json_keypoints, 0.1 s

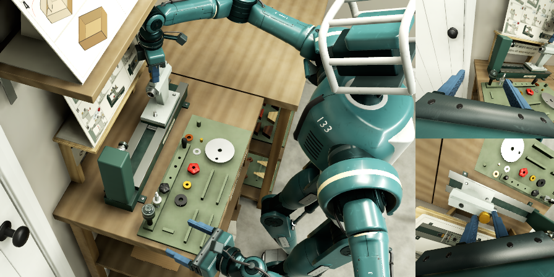R 559 -227 272, 0 0 -100, -35 94 0, 31. L 445 257 196, 83 -49 -26, -51 -86 -1, 86. Base. Camera 406 776 1324, -1 -59 -80, -100 -3 4
{"right": {"points": [559.1, -227.4, 391.5, 568.2, -251.2, 271.5, 550.3, -203.3, 271.5]}, "left": {"points": [345.1, 315.9, 227.7, 417.8, 211.6, 195.5, 471.9, 302.6, 197.0]}, "base": [0.0, 0.0, 0.000]}

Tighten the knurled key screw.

{"right": {"points": [559.4, -226.5, 391.3, 578.1, -244.7, 271.4, 540.4, -210.0, 271.2]}, "left": {"points": [345.2, 315.9, 227.8, 417.9, 211.6, 195.6, 472.0, 302.6, 197.1]}}
